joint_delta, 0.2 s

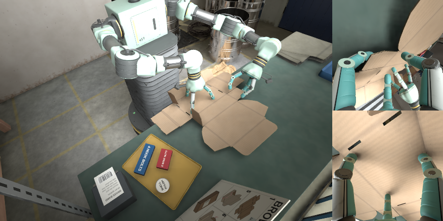R joints 96 11 -107 94 -122 86 119, 525 0 803, 19 0 -98, -50 86 -9, 142, tips 0 -82 147, 71 41 147, -71 41 147. L joints 71 33 -61 55 -103 99 -44, 629 184 828, 1 -68 -74, 87 -36 34, 70, tips 0 43 146, 37 -22 146, -37 -21 146. Torso joints 259. Base. Camera 954 -431 1503, -54 30 -78, 59 80 -10

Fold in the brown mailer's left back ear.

R478481508390595525373500t500500499i499500499m500500499 L498494511498513499503501t500500500i500500500m500500500 B500500500
